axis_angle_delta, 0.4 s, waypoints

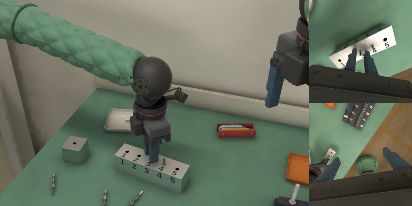R 846 -44 333, 0 0 -100, 0 -100 0, 110. L 737 246 71, 0 0 -100, -5 -100 0, 20. Camera 467 -335 655, 36 74 -56, 90 -43 0

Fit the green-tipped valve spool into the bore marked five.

right position: -0.1 0.0 0.0; rotation: 0.78 -0.62 0.01 0.1
left position: 1.5 -2.0 3.5
